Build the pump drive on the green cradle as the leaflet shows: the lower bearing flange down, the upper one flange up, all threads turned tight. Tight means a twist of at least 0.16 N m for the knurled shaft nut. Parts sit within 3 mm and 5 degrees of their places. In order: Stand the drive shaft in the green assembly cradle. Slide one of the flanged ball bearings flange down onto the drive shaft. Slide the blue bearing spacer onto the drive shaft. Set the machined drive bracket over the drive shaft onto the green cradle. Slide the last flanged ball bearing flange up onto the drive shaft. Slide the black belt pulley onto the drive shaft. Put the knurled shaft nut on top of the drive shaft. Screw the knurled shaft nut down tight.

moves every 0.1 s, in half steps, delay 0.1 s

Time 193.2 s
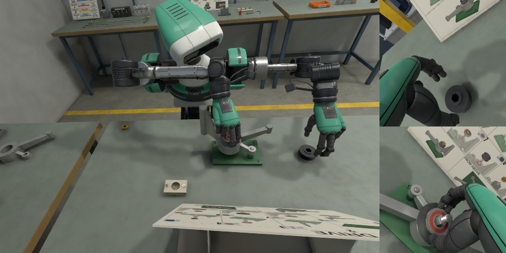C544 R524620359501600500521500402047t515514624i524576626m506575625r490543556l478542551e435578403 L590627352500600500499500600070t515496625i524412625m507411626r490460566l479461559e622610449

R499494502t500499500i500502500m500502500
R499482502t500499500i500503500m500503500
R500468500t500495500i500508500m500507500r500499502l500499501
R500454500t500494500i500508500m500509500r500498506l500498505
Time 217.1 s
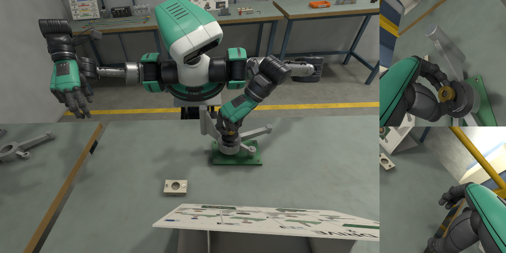C544 R415582362499600500521500402062t515508624i524585626m506586625r490540566l479539559e376589440 L523612359501600499600499499022t516472624i524435625m506435625r490457556l478458551e600595412

L500500500503618499500e420500433
L500500500502618501500
L500500500503610499500e408490446
L500500500503572499500
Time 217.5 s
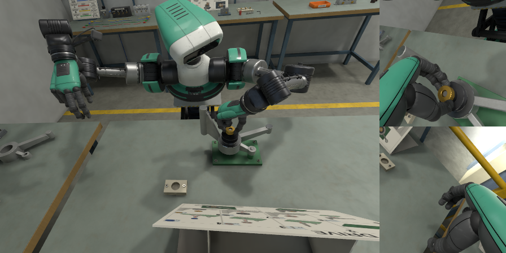C544 R415582362499600500521500402062t515508624i524585626m506586625r490540566l479539559e376589440 L523612359500600499568500427022t515472624i524435625m507435626r490457556l478458551e584595399

hold
L500500500503506499500
hold
hold
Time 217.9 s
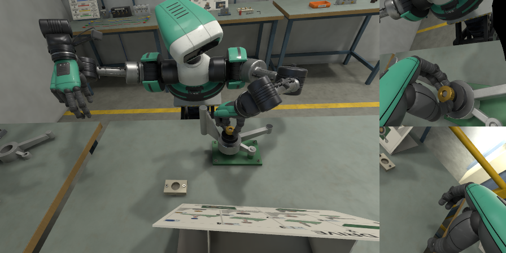C544 R415582362499600500521500402062t515508624i524585626m506586625r490540566l479539559e376589440 L523612359500600500558500418022t515472624i524436625m507435626r490457556l478458551e580594398

L499498502501498498500t498491497i499505499m500506497
L497498503t499497499i500502499m500502499
L497498501500496500500t500501500i500499500m500499500
L497498501500490500500i500498500m500498500
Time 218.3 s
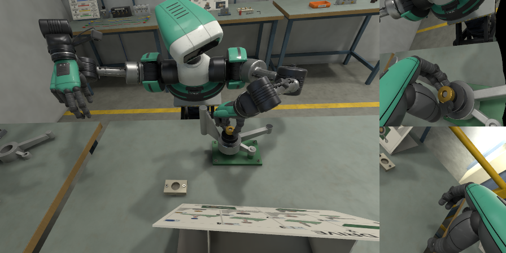C544 R415582362500600500521500402062t515508624i524585626m506586625r490540566l479539559e376589440 L523612359500600500559500419024t514474625i525435625m507435625r490457556l478458551e580594398

L499498502498452499500t500501500i500498500m500498500
L499500502498412499500t500501500i500497500m500497500e575504543
L502498501499390502500t500503499i500496500m500496500
L504498502499384502500i500498500e587500565
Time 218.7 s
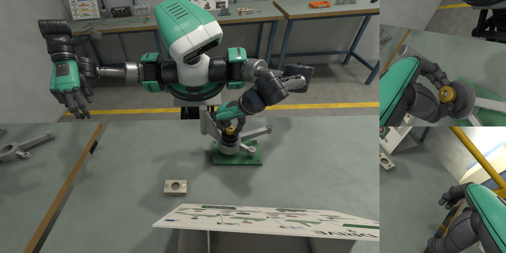C544 R415582362500600500521500402062t515508624i524585626m506586625r490540566l479539559e376589440 L523612359501600500591499459030t514476624i525432625m507431625r490457556l478458551e592595405

L501498503499382502500t500502500i500499500m500498500r500501501l500501501
L499498502497382501500r500501504l500500503e564492569
L499498502497384501500t501499500i499499500l500501504
L499498502497384501500r500501507l501503504e530478547
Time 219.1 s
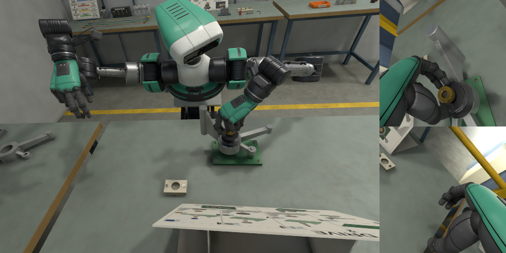C544 R415582362500600500521500402062t515508624i524585626m506586625r490540566l479539559e376590440 L523612360502600501592498539033t514478624i524431625m507429625r490458560l478459554e605593417

L499498502497384503500l501502504
L499498502497384501500r500501504l501501504
L500498500497384501500r500500502e477452499
L498498499498382499500
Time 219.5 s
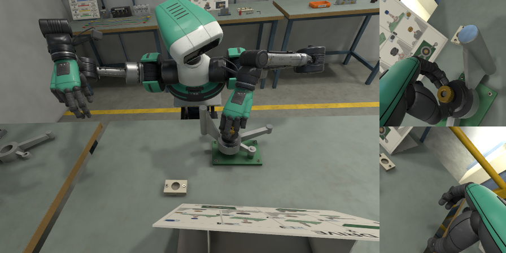C544 R415582362499600500521500402062t515508624i524585626m506586625r490540566l479539559e376589440 L523612360500600501534499594032t515477624i524430625m507429625r490460565l479461559e604587421

L500498500498382499500r500500501e439450463
L500500500499382497500t500498500i500501500m500503500
L500500500499384497500t500496500i500503500m500505500
L500498500499384497500m500505500e406452460
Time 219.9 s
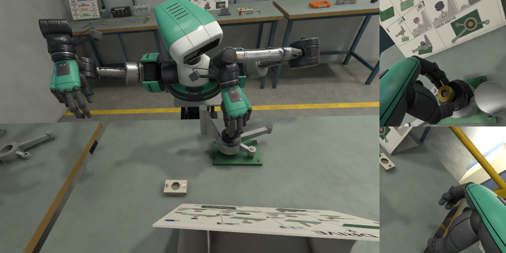C544 R415582362499600500521500402062t515508624i524585626m506586625r490540566l479539559e376589440 L523613360500600500454499589029t515475624i524431625m507432625r490460566l479461559e591577413

L499500502501382498500t500497501i500503501m500505500e401450471
L499498502501390498500t500501501i500503501m499500500e405446488
L499498502499430497500t500502500i500504500
Lt500496499i500502499m500503499e472482504
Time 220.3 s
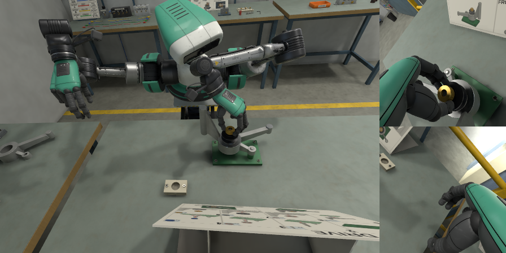C544 R415582362500600500521500402062t515508624i524585626m506586625r490540566l479539559e376589440 L523613359500600500407500538027t515475625i524434626m506433626r490460566l479461559e574568410

Lt501490498i499504499m500506498r500500498l500500499
L501498503503510499500t501487497i499505498m500508497r500500497l501500497
L500498500502546501500t501489498m500506498
L500498500500586500500m500506498r500500497l501499497e568514524
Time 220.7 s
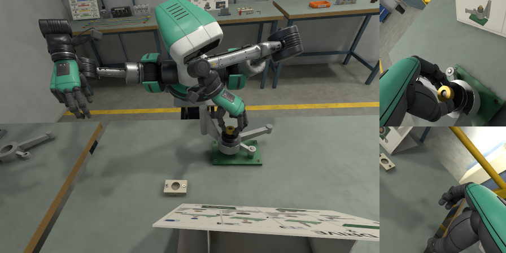C544 R415582362500600500521500402062t515508624i524585626m506586625r490540566l479539559e376590440 L523613359500600501412500548023t516472624i524435625m506434625r490460563l479461557e576568411

L501498503500608500500t499490497m500506498r500500497
L501498503500616500500t499488497i499506499m500507498l500500498
L500500500500616500500t499487496i499507498m500508497r500500497l500500498
L500498500500616500500l500500498
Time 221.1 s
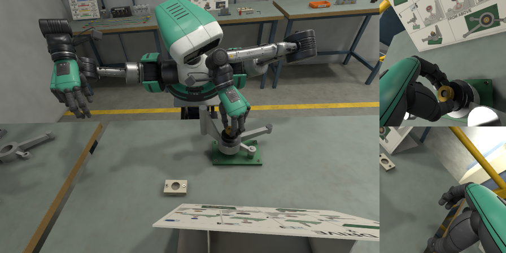C544 R415582362500600500521500402062t515508624i524585626m506586625r490540566l479539559e376590440 L523613360501600501473500596022t516472624i524435625m506434626r490460560l479461554e594576417

L499498502500616500500t500486496r500499497l500499498
L502498501501616503500l500499498
L502498501501616503500
L500498500501616503500r500499498l500499499
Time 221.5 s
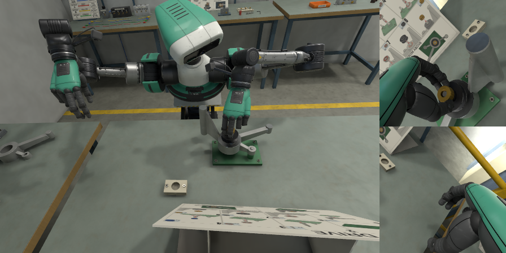C544 R415582362500600500521500402062t515508624i524585626m506586625r490540566l479539559e376590440 L523613360501600500552499585022t516472624i524435625m506435625r490459558l478459552e606589421

L500498500502618501500e500528485
L500498500502618501500
L498498499502618501500t499486496r500498499
L498500499502616501500
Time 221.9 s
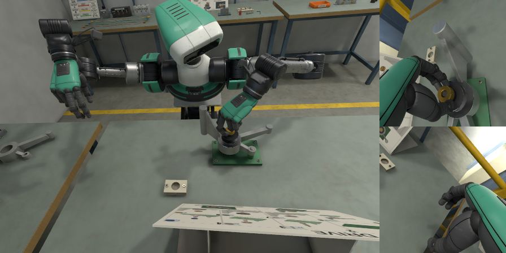C544 R415582362499600500521500402062t515508624i524585626m506586625r490540566l479539559e376590440 L523612360501600500598499519022t516472624i524435625m506435625r490458556l478459551e603595415

L498498499502618501500e434506435
L497498501502618501500
L497500501503618499500e408496435
L497500501503610499500
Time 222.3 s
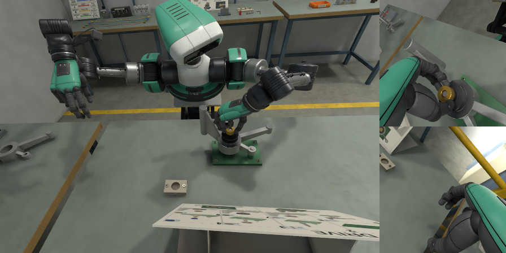C544 R415582362499600500521500402062t515508624i524585626m506586625r490540566l479539559e376590440 L523613359500600499581500441022t516472624i524435625m506435625r490457556l478459551e588596402

L497498501503572499500
hold
L499498502502506496500
hold
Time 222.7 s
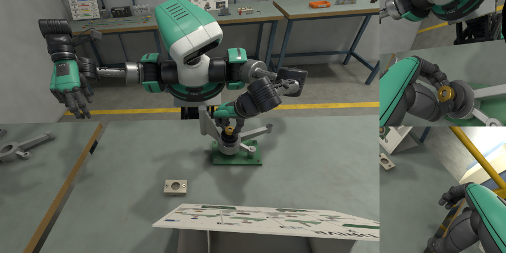C544 R415582362499600500521500402062t515508624i524585626m506586625r490540566l479539559e376590440 L523613359500600500558500419022t516472624i524435625m506435625r490457556l478459551e580595398

Lt498487497i499505499
Lt498490497i500504499m500505498
L497498503500498500500t499497499i500501499m500502499
Lt500501500i500499500m500499500
